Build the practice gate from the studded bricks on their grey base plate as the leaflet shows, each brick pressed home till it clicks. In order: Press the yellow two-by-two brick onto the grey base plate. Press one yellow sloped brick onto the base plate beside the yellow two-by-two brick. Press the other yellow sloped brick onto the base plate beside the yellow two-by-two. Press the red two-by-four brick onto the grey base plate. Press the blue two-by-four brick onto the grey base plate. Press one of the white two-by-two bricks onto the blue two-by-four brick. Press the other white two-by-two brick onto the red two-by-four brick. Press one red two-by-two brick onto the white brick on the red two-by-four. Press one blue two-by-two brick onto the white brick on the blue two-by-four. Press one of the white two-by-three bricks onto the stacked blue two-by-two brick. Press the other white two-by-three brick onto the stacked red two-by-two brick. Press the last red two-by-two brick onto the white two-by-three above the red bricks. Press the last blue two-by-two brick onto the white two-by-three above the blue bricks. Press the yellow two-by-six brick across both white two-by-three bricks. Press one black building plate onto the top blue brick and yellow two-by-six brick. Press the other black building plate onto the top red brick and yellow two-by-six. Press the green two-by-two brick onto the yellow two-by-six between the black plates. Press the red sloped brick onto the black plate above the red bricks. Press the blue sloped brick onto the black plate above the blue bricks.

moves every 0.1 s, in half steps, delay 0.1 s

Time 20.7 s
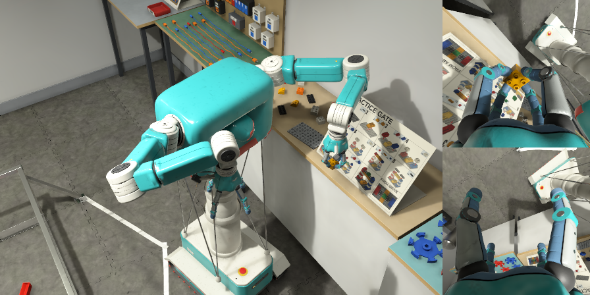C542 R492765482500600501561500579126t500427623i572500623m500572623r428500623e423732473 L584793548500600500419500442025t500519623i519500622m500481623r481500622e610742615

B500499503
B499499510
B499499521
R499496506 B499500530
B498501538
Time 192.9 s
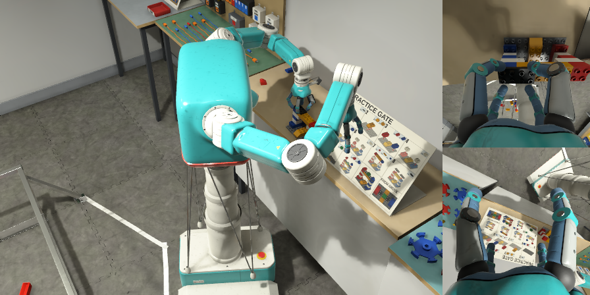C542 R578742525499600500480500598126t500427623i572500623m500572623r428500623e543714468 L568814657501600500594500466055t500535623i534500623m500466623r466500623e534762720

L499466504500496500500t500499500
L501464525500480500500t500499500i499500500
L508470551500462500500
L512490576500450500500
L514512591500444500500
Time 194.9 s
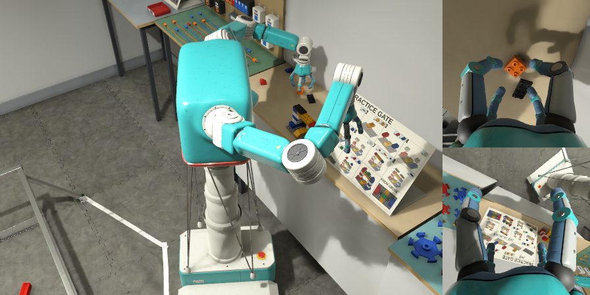C542 R578742525499600500480500598126t500427623i572500623m500572623r428500623e543714468 L579831723500600500533500594062t500537623i537500623m500462623r462500623e510759736

hold
L494508503500498500500t500496500i496500500m500504500r503500500
L492522506r504500500
L492530506500498500500t500496500i496500500m500504500
L496528502t500496500i496500500m500504500r504500500
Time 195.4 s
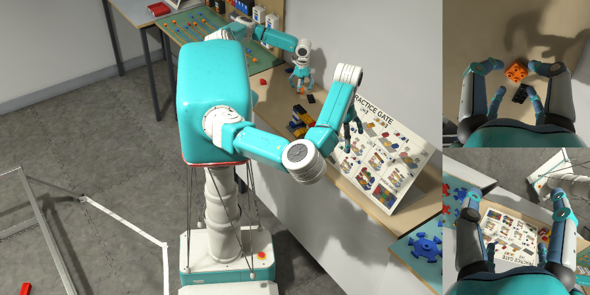C542 R578742525499600500480500598126t500427623i572500623m500572623r428500623e543714468 L578835724500600500532500595055t500534623i534500623m500465623r465500623e510760735

L499516499t500496500i496500500m500504500r504500500
Lt500496500i496500500m500504500r504500500
Lm500504500r504500500
Lt500495499i493500499m500507499r507500499
Lt500497500i497500500m500503500r503500500
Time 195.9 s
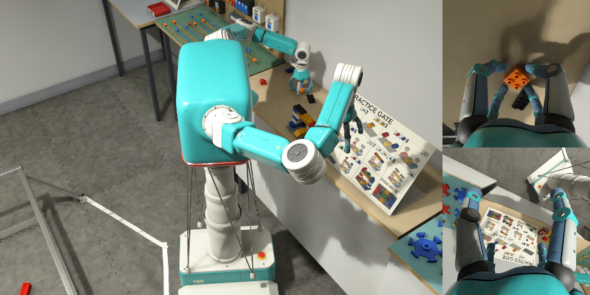C542 R578742525499600500480500598126t500427623i572500623m500572623r428500623e543714468 L578838724500600500531500595045t500529623i529500623m500471623r470500623e510762735

Lt500496501i496500501m500504501r504500501
Lt500497501i497500501m500503501r503500501
Lt500496500i496500500m500504500r504500500
Lt500494500i495500500m500506500r505500500
Li495500500m500505500r505500500
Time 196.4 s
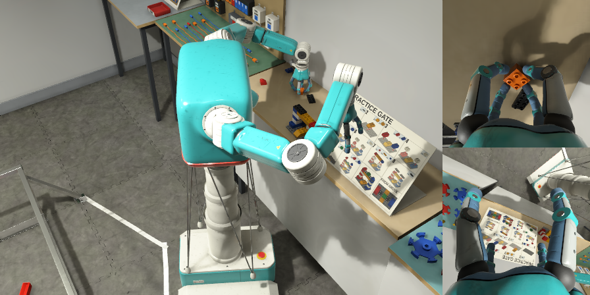C542 R578742525499600500480500598126t500427623i572500623m500572623r428500623e543714468 L578838724500600500531500595033t500523623i524500623m500476623r476500623e510762735

Lt500495500i495500500m500505500r505500500
Lt500500499i495500500m500500499r501500500
Lt500493497i490500496m500511496r510500496
Lt500483492i478500488m500524488r523500488
Lt500476486i468500478m500534478r533500478
Lt500476485i468500477m500534477r533500477
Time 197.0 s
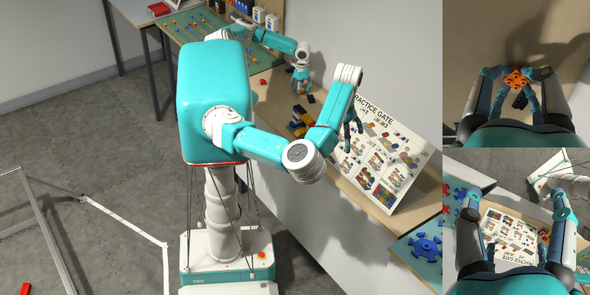C542 R578742525499600500480500598126t500427623i572500623m500572623r428500623e543714468 L578838724500600500531500595026t500519623i519500623m500479623r479500623e510762735

L499496501r532500478
L499486501
L497478503t500477486i469500479
L488480510
L481490518
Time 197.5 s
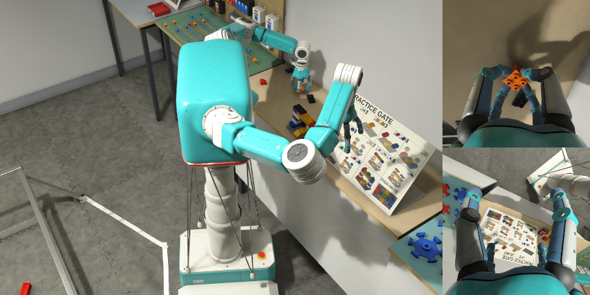C542 R578742525499600500480500598126t500427623i572500623m500572623r428500623e543714468 L578836724500600500531500595025t500518623i519500623m500480623r480500622e510760735

L485504513
L493516505
L497516500
L499508499
L499502501
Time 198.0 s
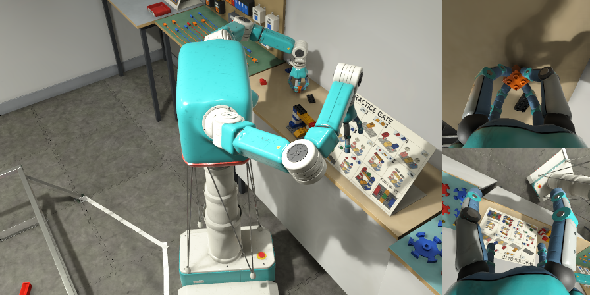C542 R578742525499600500480500598126t500427623i572500623m500572623r428500623e543714468 L575838727500600500531500595025t500518623i519500623m500480623r480500622e508760736

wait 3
L499498499t500488494i482500491m500519491r518500491
L499500499t500499500i499500500m500501500r501500500
Lt500501500i501500500m500499500r499500500
L499498499t500502500i502500500m500497500r498500500
Lt500503499i503500499m500497499r497500499
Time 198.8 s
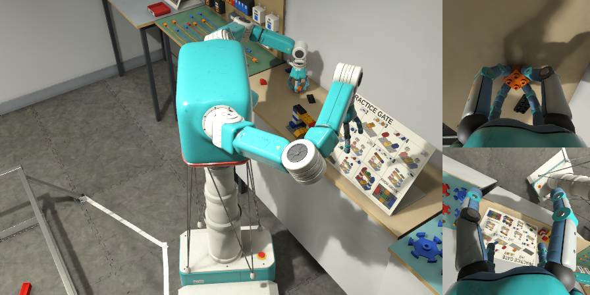C542 R578742525499600500480500598126t500427623i572500623m500572623r428500623e543714468 L575838727500600500531500595029t500521623i521500623m500478623r478500623e508761736

L499496501t500506500i506500500m500494500r494500500
L499484501t500506500i506500500m500495500
L499470501m500497500r497500500
L500464500m500499500r499500500
L499466499
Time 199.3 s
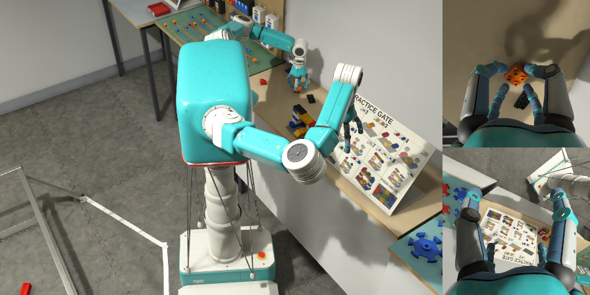C542 R578742525499600500480500598126t500427623i572500623m500572623r428500623e543714468 L575835727500600500531500595041t500527623i527500623m500473623r473500623e507759737

L499478499
hold
hold
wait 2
L500478500t500509500i509500500m500491500r491500500
L504462496500506500500t500511500i511500500m500489500r489500500
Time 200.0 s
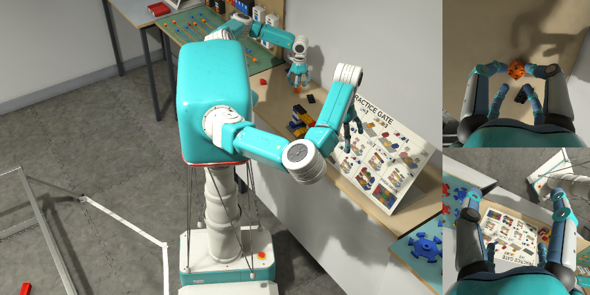C542 R578742525499600500480500598126t500427623i572500623m500572623r428500623e543714468 L575831727500600500531500595041t500528623i527500623m500473623r473500623e507756737

L523468472500520500500m500490500r490500500
L542484446500532500500
L552502431500538500500
L552516434500538500500
L536526452500532500500
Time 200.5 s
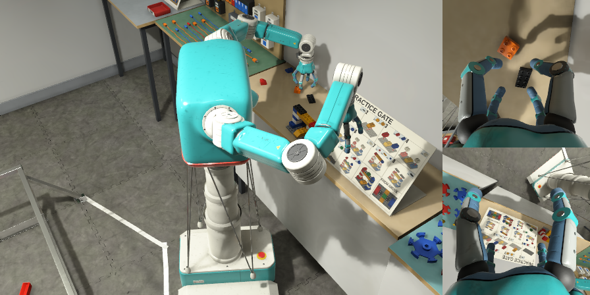C542 R578742525499600500480500598126t500427623i572500623m500572623r428500623e543714468 L583826717500600500550500586063t500538623i538500623m500462623r462500623e515758734

L521526471500522500500
L509514487499512499500
hold
L497498500
hold
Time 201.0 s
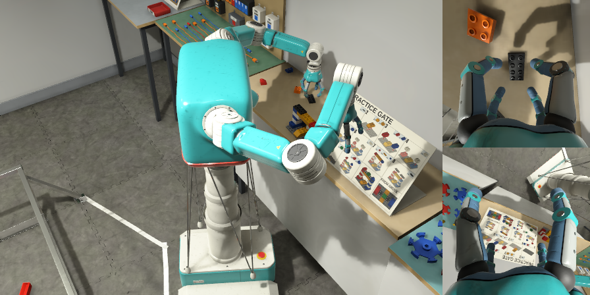C542 R578742525499600500480500598126t500427623i572500623m500572623r428500623e543714468 L589832709500600500565500576063t500538623i538500623m500461623r462500623e521762729

hold
hold
L500514500
L500530500
L500536500500498500500
L500530500
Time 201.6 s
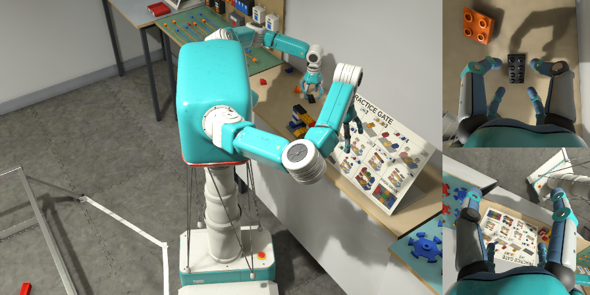C542 R578742525499600500480500598126t500427623i572500623m500572623r428500623e543714468 L589835709500600499565500576063t500538623i538500623m500461623r462500623e522764728

L499518499501500499500
hold
L499498501
hold
Lt500496500i496500500m500504500r504500500
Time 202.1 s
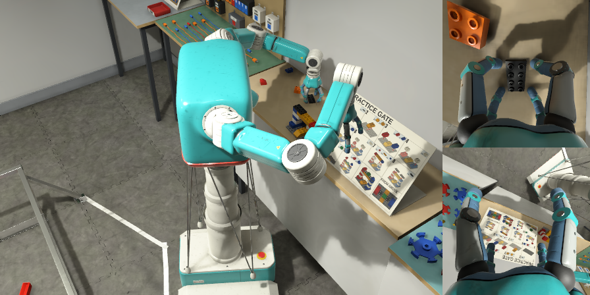C542 R578742525499600500480500598126t500427623i572500623m500572623r428500623e543714468 L589840709500600500565500576063t500538623i538500623m500461623r462500623e522766727

Lt500495500i495500500m500505500r505500500
Lm500505500
Lt500495500i495500500m500505500r505500500
Lt500495500i495500500m500505500r505500500
Lt500495500i495500500m500505500
Lt500495500i495500500m500505500r504500500
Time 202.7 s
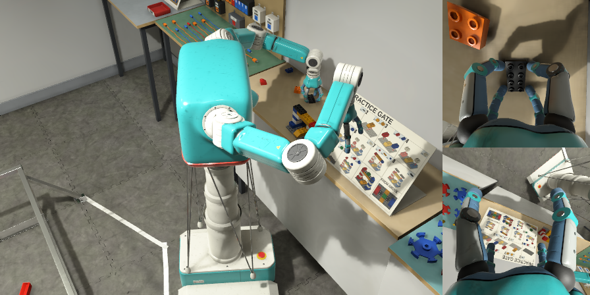C542 R578742525499600500480500598126t500427623i572500623m500572623r428500623e543714468 L590840709500600500565500576050t500531623i532500623m500468623r468500623e522766727

Lt500501500i498500500m500505500r504500500
Lt500499500i499500500m500501500r501500500
Lt500490496i486500495m500514495r513500495
Lt500480492i473500488m500526488r525500489
Lt500475488i466500482m500534481r533500482
L499498499t500480490i470500484m500531483r531500484
